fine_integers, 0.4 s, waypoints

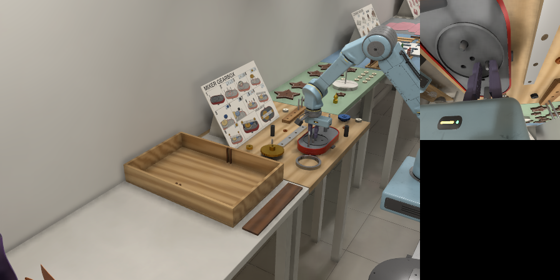R 536 57 896, 0 0 -100, 100 1 0, 14. Base. Camera -121 1568 1702, 56 -70 -46, -79 -61 -4
53609,5669,89618,-22126,-22292,-63,1431,0,0,0

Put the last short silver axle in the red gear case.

54475,6276,92036,-22223,-22201,-70,1431,1,21,0
